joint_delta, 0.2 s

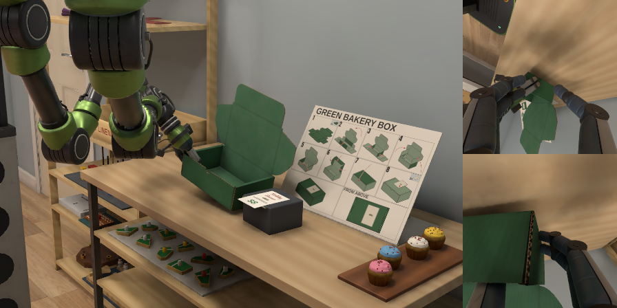R joints -52 42 57 -43 -107 -34, 585 224 84, 53 11 -84, 1 99 14, 3, tips 0 -16 144, 12 4 145, -12 5 144. L joints 33 21 116 25 -102 -157, 532 379 204, 12 -51 -85, 85 49 -18, 44, tips 0 31 146, 12 -30 146, -12 -30 147. Torso joints 581. Base. Camera -414 -1141 614, 62 73 -28, 77 -64 1

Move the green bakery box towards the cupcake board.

R520531422505547517497t500523488i500483492m500487493 L500500500500499500500t500500500i500500500m500500500 B500500500
